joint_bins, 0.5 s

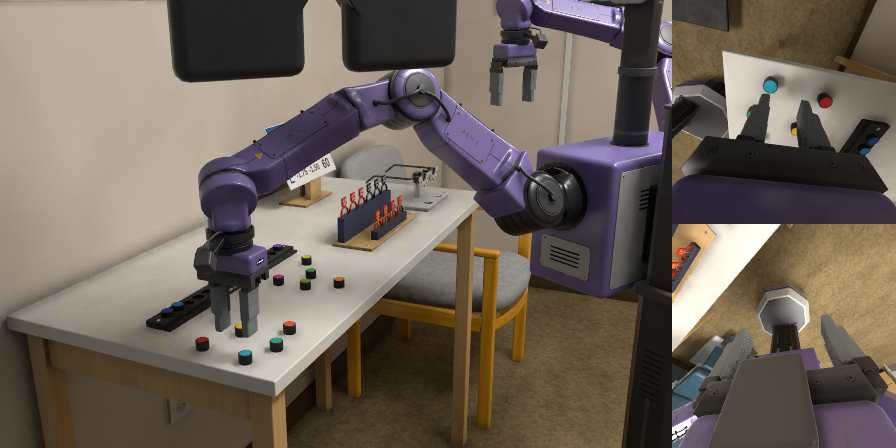R joints 149 24 70 84 95 130 -170, 416 -80 1094, 0 0 -100, 0 -100 0, 94. L joints 155 37 -82 74 45 -80 -129, 166 764 853, 1 0 -100, 86 51 1, 38. Torso joints 558. Base. Camera -726 1169 1309, 80 -53 -30, -56 -83 -2

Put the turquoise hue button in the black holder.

128 129 128 129 128 127 129 255 120 128 120 132 142 128 115 102 129 128 128 128
